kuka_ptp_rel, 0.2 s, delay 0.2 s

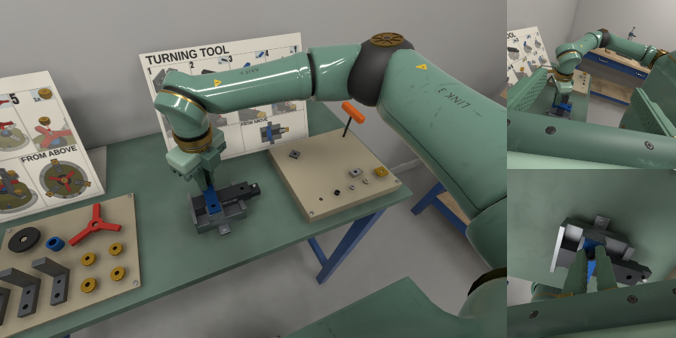R joints 94 18 -99 92 -121 97 12, 466 -45 64, -1 -1 -100, 54 -84 0, 12. L joints 33 56 1 113 -66 86 -65, 393 228 355, 5 -100 -7, -99 -5 12, 110. Torso joints 365. Base. Head -21 50. Camera 128 -28 487, 60 -23 -76, -36 -93 0

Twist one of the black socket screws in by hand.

R: PTP_REL {A1 -2.10, A2 0.40, A3 2.73, A4 0.41, A5 -3.42, A6 2.86, A7 22.36}
R: GRIP(0.0)
L: PTP_REL {A1 0.01, A2 0.00, A3 -0.01, A4 0.06, A5 -0.01, A6 -0.05, A7 0.06}
